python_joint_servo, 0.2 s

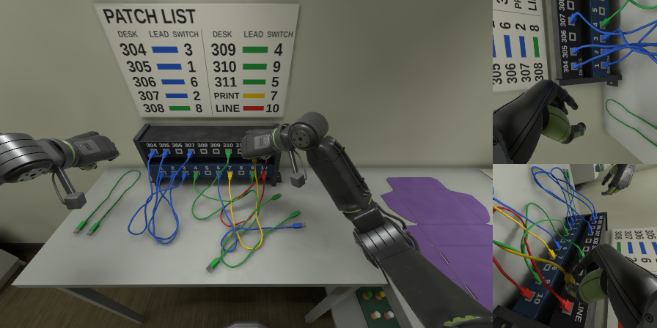R joints 52 16 -34 104 50 -81 -51, 550 -22 986, 63 0 -78, 0 100 0, 2, tips 15 33 124, 16 57 125, 7 45 62, -10 43 55, -22 42 51. L joints 122 84 -118 122 51 -53 -3, 496 407 1011, 44 55 -71, -78 63 0, 16, tips 15 -25 124, 15 -68 125, 6 -44 74, -10 -40 66, -22 -39 59. Torso joints 375. Base. Head 0 42. Camera 106 2 1351, 75 0 -67, 0 -100 0
right.servo_j([0.903, 0.283, -0.586, 1.815, 0.879, -1.420, -0.895])
right.gripper.move(0.002)
right.move_thumb(0.015, 0.033, 0.124)
right.move_index(0.016, 0.057, 0.125)
right.move_middle(0.007, 0.045, 0.062)
right.move_ring(-0.010, 0.043, 0.055)
right.move_little(-0.022, 0.042, 0.051)
left.servo_j([2.123, 1.467, -2.055, 2.127, 0.898, -0.923, -0.046])
left.gripper.move(0.016)
left.move_thumb(0.015, -0.025, 0.124)
left.move_index(0.015, -0.068, 0.125)
left.move_middle(0.006, -0.044, 0.074)
left.move_ring(-0.010, -0.040, 0.066)
left.move_little(-0.022, -0.039, 0.059)
torso.move(0.375)
base.move(0.000, 0.000, 0.000)
head.move(0.000, 0.726)

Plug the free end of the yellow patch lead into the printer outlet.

right.gripper.move(0.000)
right.move_thumb(0.017, 0.052, 0.117)
right.move_index(0.019, 0.041, 0.118)
right.move_little(-0.021, 0.042, 0.051)
left.move_middle(0.006, -0.044, 0.073)
left.move_little(-0.021, -0.039, 0.059)
